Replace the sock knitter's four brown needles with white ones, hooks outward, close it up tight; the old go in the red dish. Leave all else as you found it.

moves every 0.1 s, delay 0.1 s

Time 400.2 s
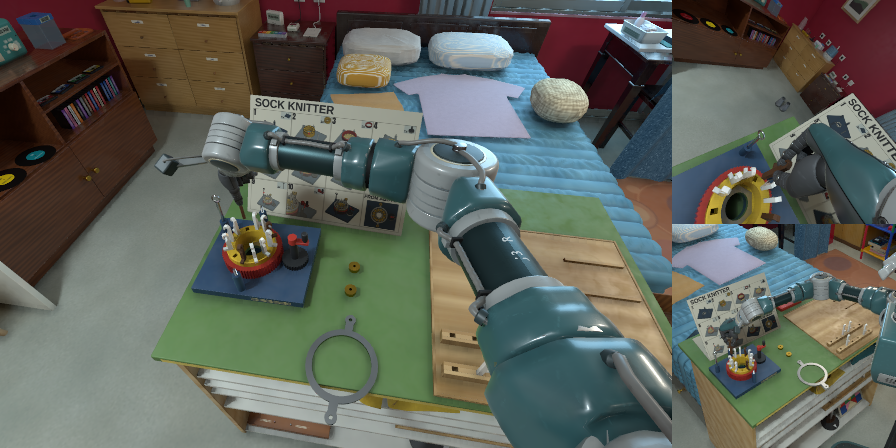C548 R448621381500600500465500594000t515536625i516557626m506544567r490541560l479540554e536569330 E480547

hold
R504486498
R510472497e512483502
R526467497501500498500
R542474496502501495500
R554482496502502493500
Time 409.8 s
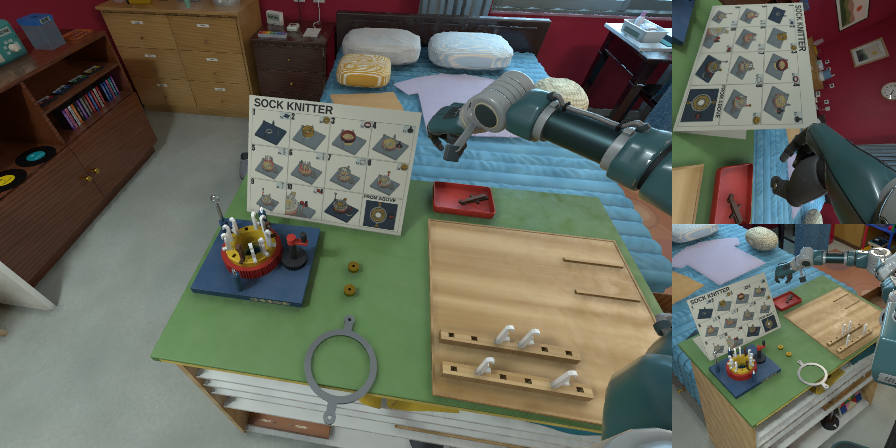C548 R557607403531590531429500571012t515528624i515566625m507544574r490540566l479539559e601557301 E480547

R444495474493480505500
R443503473493480505500
R443507474493479504500
R445510474492479504500e485503515
R445510474492480503500e482503517
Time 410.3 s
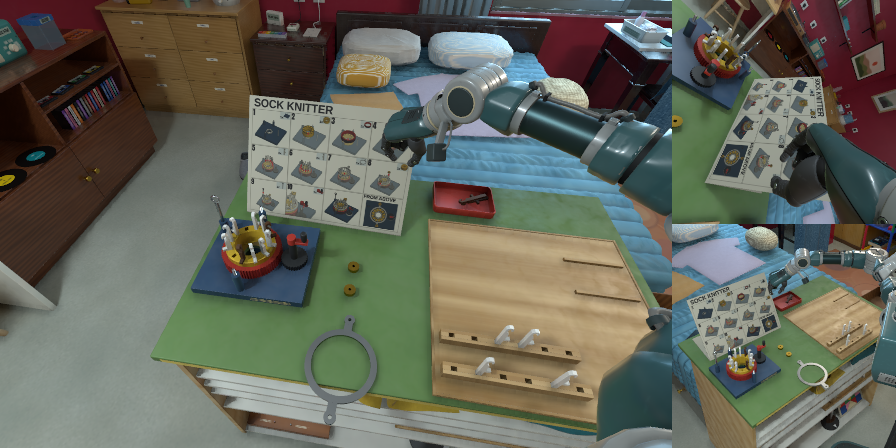C548 R529607391513595528409500542012t515528624i515566625m507544574r490540566l479539559e596558306 E480547

R445510474492480503500e478503520
R444511475492480502500
R443509479492480502500
R441509482492480501500
R440509485493480500500
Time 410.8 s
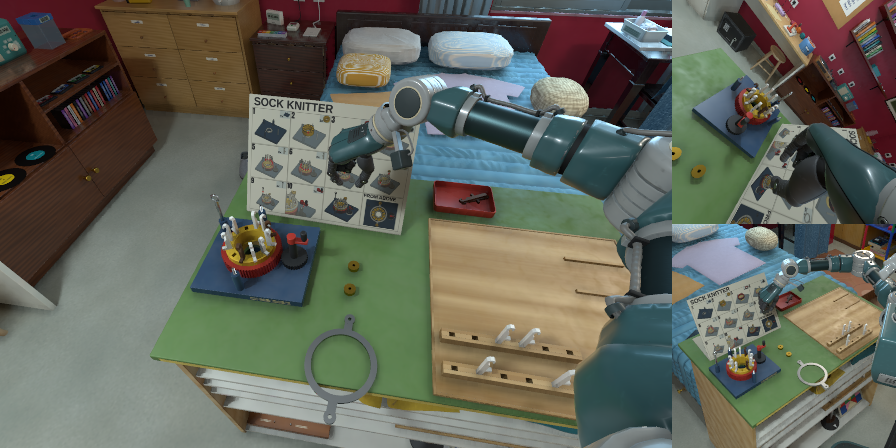C548 R501612379501599517400500508012t515528624i515566625m507544574r490540566l479539559e582560318 E480547

R439509488493480500500e447507526
R439509492492480499500
R440509495492480499500
R446515496494483498500
R456520496496487499500
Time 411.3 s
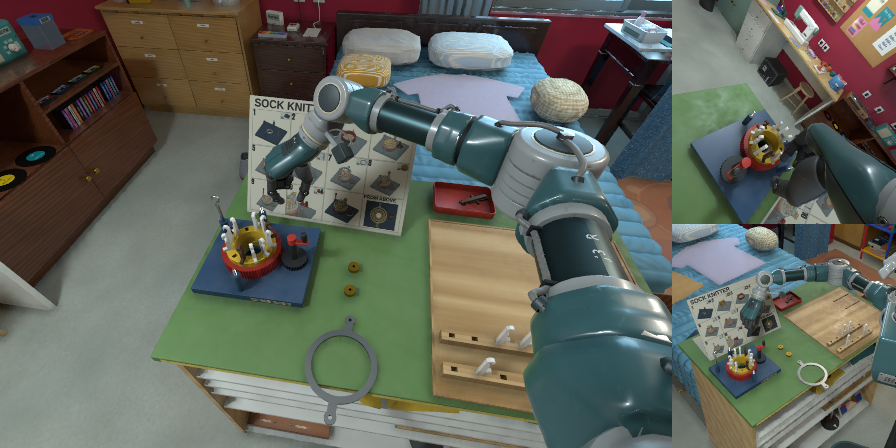C548 R471618375499600503404500473012t515528624i515566625m507544574r490540566l479539559e551565329 E480547

R474525497498493499500
R490524498
R500516499
hold
hold
